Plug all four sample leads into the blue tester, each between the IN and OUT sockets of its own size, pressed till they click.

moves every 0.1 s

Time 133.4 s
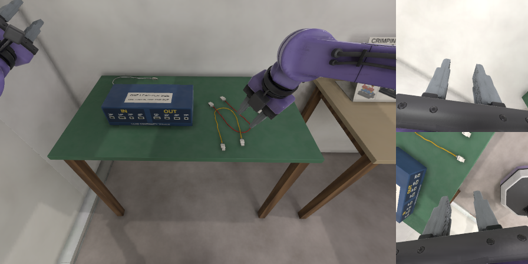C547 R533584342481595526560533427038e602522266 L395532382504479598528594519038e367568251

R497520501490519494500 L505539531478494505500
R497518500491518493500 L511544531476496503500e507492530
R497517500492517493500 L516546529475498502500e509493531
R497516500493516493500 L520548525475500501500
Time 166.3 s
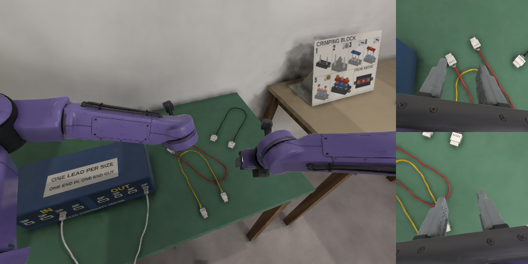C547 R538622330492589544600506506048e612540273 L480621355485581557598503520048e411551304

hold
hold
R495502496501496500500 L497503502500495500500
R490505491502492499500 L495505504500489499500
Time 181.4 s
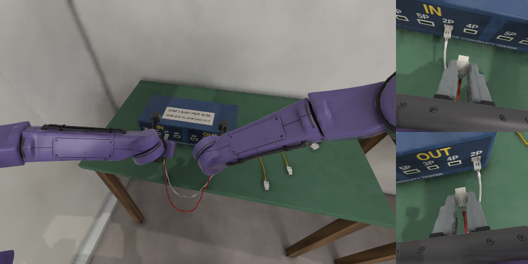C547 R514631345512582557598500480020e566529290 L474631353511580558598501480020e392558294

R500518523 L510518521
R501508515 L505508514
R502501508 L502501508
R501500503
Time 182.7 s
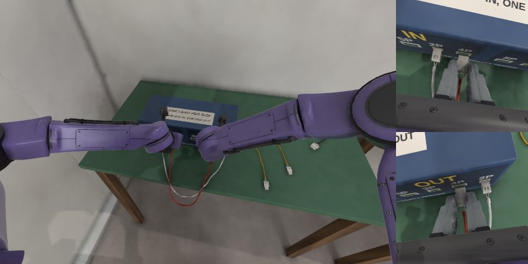C547 R516635357512581557598500479020e565536294 L478635365512580559598500480020e399561300

L502500512
R501499504 L502500512
L503501514
L503501515
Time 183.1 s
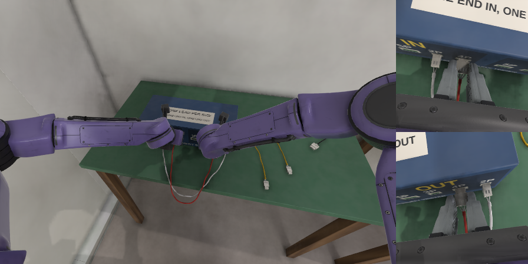C547 R516635358512582556598500479020e566537295 L478635368512581558598500480020e401562302

hold
R501500503
R501500507 L501501506
R502501511e502505502 L500500502
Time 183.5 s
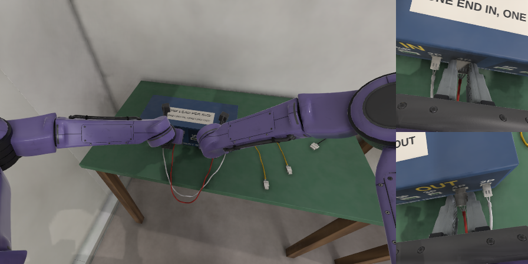C547 R516635359512582556598500479020e566537296 L478635368512581558598500480020e402562302

R503501514 L500500501
R503502515
R503502513
R503502510
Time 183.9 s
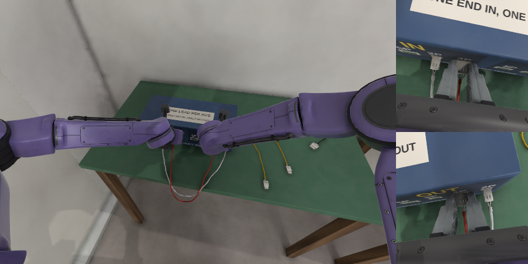C547 R516635361512582555598500480020e566538296 L478635369512580559598500480020e401562302

R502501506
R501500502
hold
hold
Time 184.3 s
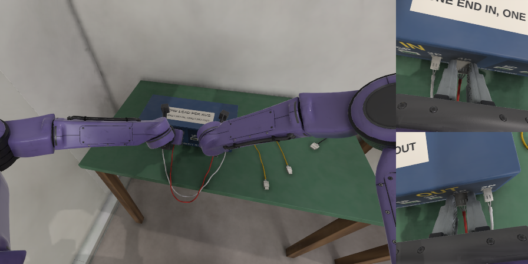C547 R516635360512582556598500479020e566537295 L478635368512580558598500480020e401561301

R501500502
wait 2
R500500500 L500499500
R500500498 L500499498
hold
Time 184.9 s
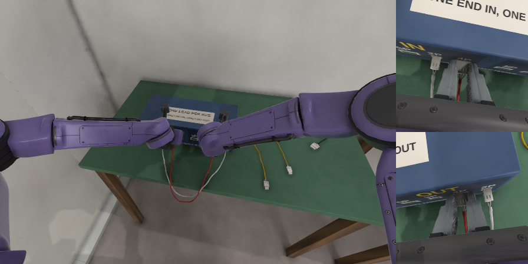C547 R516635359512582557598500479020e566537295 L478635367512580558598499480020e400561301

hold
hold
hold
R500500498499500500510 L500499498500500500510
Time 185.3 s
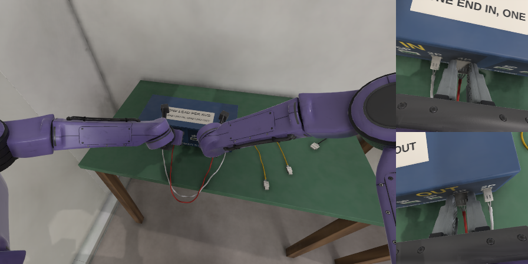C547 R516635359512581557598500480020e566537294 L478635367512580559598499480021e400561300

hold
hold
hold
R500498500 L500498499
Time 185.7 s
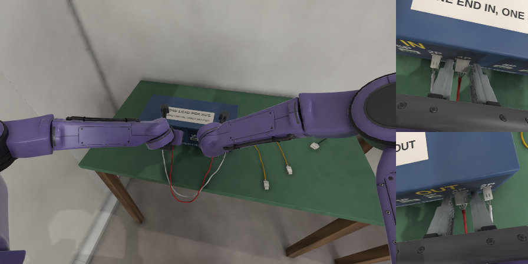C547 R516635359512582556598500480030e566537295 L478634367512580559598499480030e400561301

R499485496 L499486496
R499471491501501500500e506482490 L499472492500501500500
R500459485501505500500e506474484 L501459491501505500500
R503457481500510500500e503472482 L504456492500510501500
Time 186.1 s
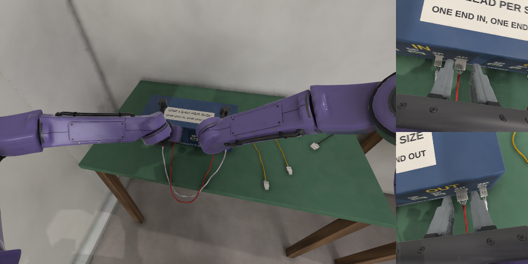C547 R516625356513581557597501477030e567532292 L478625365514580559597499477030e398558299

R506460479499516500500e497472481 L507460497500515501500
R508466479499519500513e492474481 L509467501500518501513
R508472477500521500500e489477482 L511472502500520500500
R508475475500521500500 L511475500500521500500
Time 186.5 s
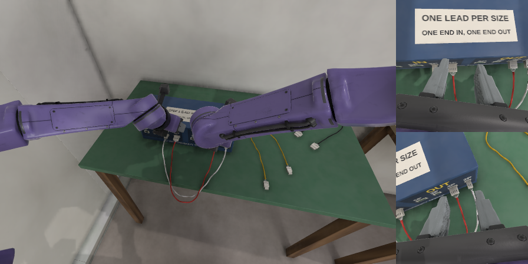C547 R519614348524582552590501456043e566522285 L481613364526580554590501457043e395553295

R507478473500521499500 L511478498500520500500
R506481474499519499500 L510482496500518500500
R504487479499515500500 L508487497500514500500
R503491486499511500500 L505491498500510500500
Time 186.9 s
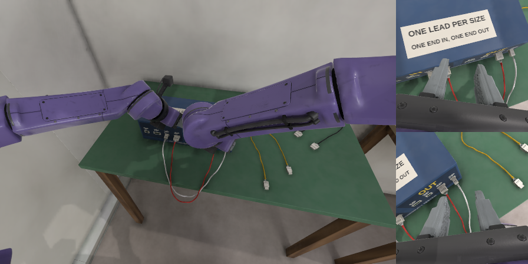C547 R521607340535582546579501438043e562516279 L485607363536580548579501439043e394552294

hold
R501498497
R500500499
hold
hold
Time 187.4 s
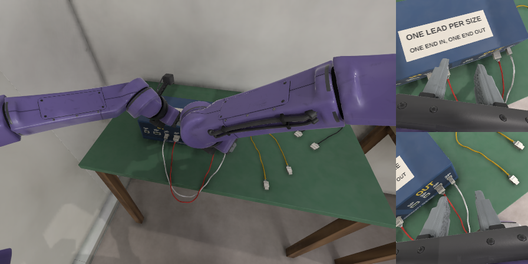C547 R521607339537582544577500436043e560515278 L485606363537580547577501437043e393552294

B501500499
B506500493
B515500480
L501501501 B526499463
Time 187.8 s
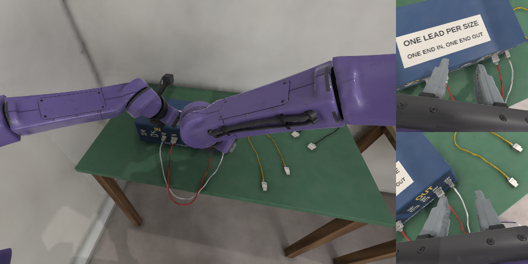C547 R521606339537581545577501436043e560515279 L485606364538580547578501437043e393553292

R502502503 L503502503 B537498447
R503502503 B547497435
R503501502 B554496428
R502500501500501500500 L502500501 B558496422
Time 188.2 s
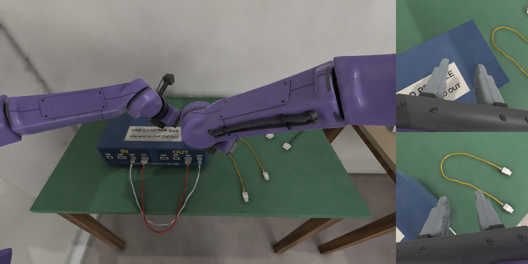C547 R521607339537582544577500436043e559515277 L485607363538580547577501437043e392552288

R502500500 B560495420
B560495420
B557496424
B552497433
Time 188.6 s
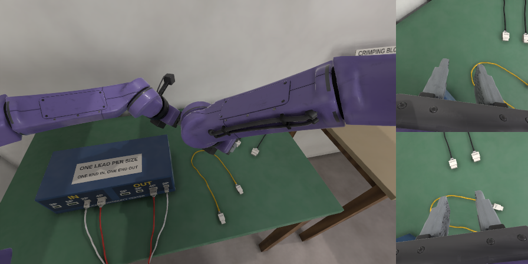C547 R521607338537582544576500435043e559515276 L485607363537580547578501437043e392552288

B545497442
B536498452
R499499498 L499499498 B524499468
B512499485
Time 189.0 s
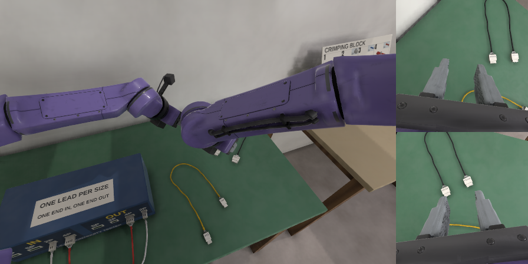C547 R521607338537582544576500435043e559515276 L485607363537580547578501437043e393552292

R497498497 L497498497
hold
hold
R500500501500499500500
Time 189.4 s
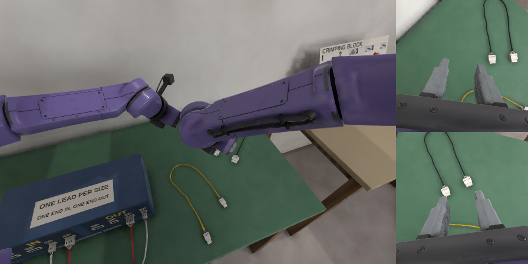C547 R521606339537582544576500435043e560515278 L485606363537580547578501437043e394552294

hold
hold
hold
R499501492500506500500 L505501496500506500500
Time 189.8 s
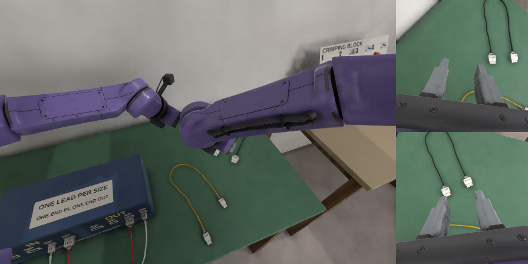C547 R521607339537582544577500436043e560515278 L485606363537580547577501437043e393552294

R499504486500512501500 L511504493500512501500
R498506479500518501500 L516506489500518501500
R497506475500521501500 L518506487500520501500
R496507472500523501500 L520506486500522501500
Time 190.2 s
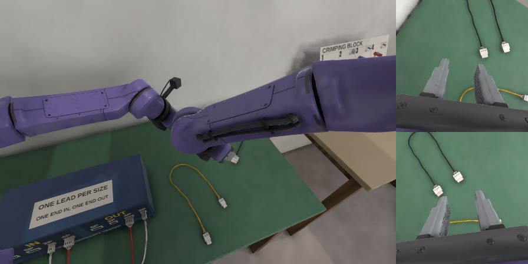C547 R520609331544582536561501421043e554514276 L490608359545581538563502422043e394554295

R496507472500524501500 L521507485500523501500
R496508472500524501500 L521507485500523501500
R496507472499524501500e482502497 L520508485500523501500
R496507472499523501500e490505503 L519507485500523501500
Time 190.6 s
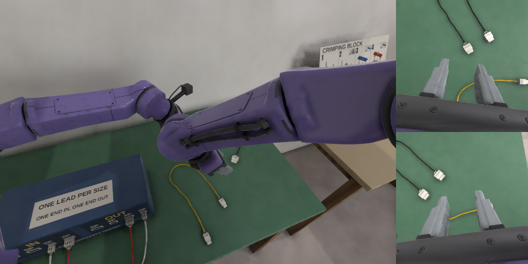C547 R519611322552583522536502407043e546513273 L498611354553581525539503408043e397556297

R496507472499523501500e494506506 L519507484500523501500
R496509473500523501500e494507506 L519508484500523501500
R495509474500523501500e496508507 L520508484500523501500
R494509474500524501500e496507507 L519509483500522501500
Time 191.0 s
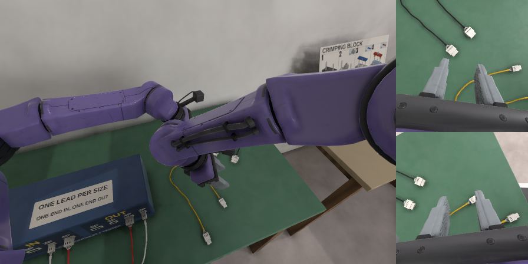C547 R517614312555583507509503400043e544515275 L504614349556582509512503401043e401558301

R494509475499524501500e498508509 L519509482500522501500
R494510476500524501500e499508509 L518510481500522501500
R494511476500523501500e499508508 L518510480499523501500
R494511477500523501500e499507507 L518511480499523501500
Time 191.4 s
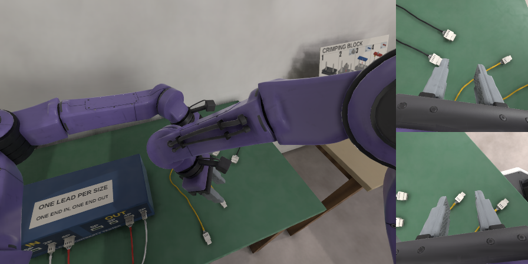C547 R515617304554584492480503402043e543518278 L511617342556583494485503401043e407561304

R493511478499523501500e503509510 L518511479500523501500
R493512479499523501500e503509510 L518512478500523501500
R492513480500523501500e502508508 L518513477500523501500
R492513481500523501500e499505504 L518513476500522501500
